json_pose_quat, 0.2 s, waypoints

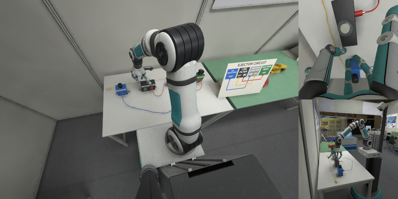R 585 131 147, 8 -1 -100, -43 90 -5, 26, tips 0 -21 147, 112 -36 130, 13 17 147, -12 16 147, -112 -36 130. Base. Camera 8 173 776, 50 -11 -86, -21 -98 0
{"arm": {"position": [0.585, 0.131, 0.147], "rotation": [0.037, -0.224, 0.974, -0.015], "gripper": 0.026, "thumb": [0.000, -0.021, 0.147], "index": [0.112, -0.036, 0.130], "middle": [0.013, 0.017, 0.147], "ring": [-0.012, 0.016, 0.147], "little": [-0.112, -0.036, 0.130]}, "base": [0.000, 0.000, 0.000]}

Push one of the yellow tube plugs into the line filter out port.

{"arm": {"position": [0.595, 0.171, 0.146], "rotation": [0.043, -0.299, 0.953, -0.005], "thumb": [0.000, -0.021, 0.146], "index": [0.113, -0.037, 0.129], "ring": [-0.012, 0.016, 0.146], "little": [-0.113, -0.036, 0.129]}}
